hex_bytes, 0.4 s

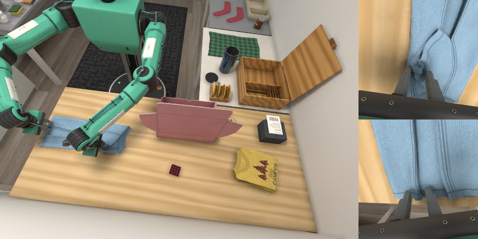R -633 853 377, 3 96 28, -10 29 -95, 27. L -339 849 269, 2 98 19, 11 -19 98, 29. Base. Camera 888, 6 89 46, 100 -7 0

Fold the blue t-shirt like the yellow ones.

80588175265580D817B8380074275D959811805B5C800800800
